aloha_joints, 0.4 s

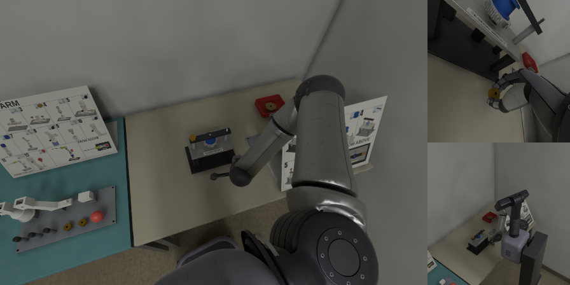R joints 101 42 17 123 18 64 -27, 370 -238 38, 0 0 -100, 83 -56 0, 18, tips 12 24 104, 20 55 105, 5 54 105, -8 34 50. Torso joints 843. Base. Head -24 57. Camera 114 -30 742, 49 -22 -84, -41 -91 0
[1.759, 0.734, 0.295, 2.148, 0.314, 1.117, -0.467, 0.22, 0.012, 0.024, 0.104, 0.020, 0.055, 0.105, 0.005, 0.054, 0.105, -0.008, 0.034, 0.050, 0.843, 0.000, 0.000, 0.000, -0.419, 1.002]

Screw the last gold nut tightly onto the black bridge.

[1.828, 0.754, 0.267, 2.197, 0.322, 1.113, -0.495, 0.04, 0.014, 0.039, 0.099, 0.019, 0.046, 0.102, 0.005, 0.047, 0.102, -0.008, 0.035, 0.048, 0.843, 0.000, 0.000, 0.000, -0.419, 0.999]
